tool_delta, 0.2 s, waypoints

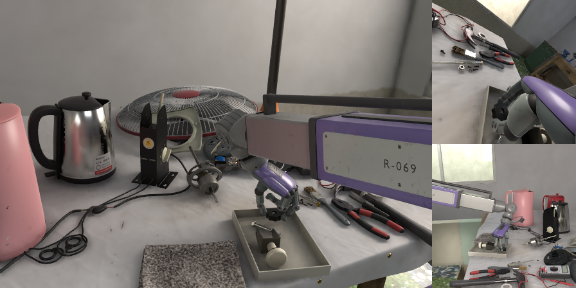R 169 526 830, 0 100 0, 98 0 -22, 31, tips 15 20 122, 25 65 123, 7 66 123, -9 28 64, -18 31 56. Camera 560, 2 40 92, 100 -5 0

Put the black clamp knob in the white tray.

R500500382500500500534t500486500i499521500m500520500r500502509l500501508
